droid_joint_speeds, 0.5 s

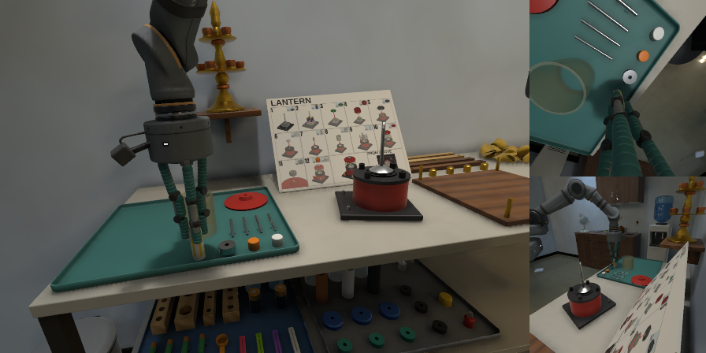R joints -48 56 53 80 -14 55 40, 607 52 58, 0 0 -100, -89 -45 -1, 21. Torso joints 741. Base. Camera 254 328 286, 55 -78 -30, -83 -55 -7

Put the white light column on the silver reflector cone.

[0.02, 0.01, -0.11, 0.05, -0.02, 0.08, -0.05, 0.90, 0.000, 0.000, 0.000, 0.000]
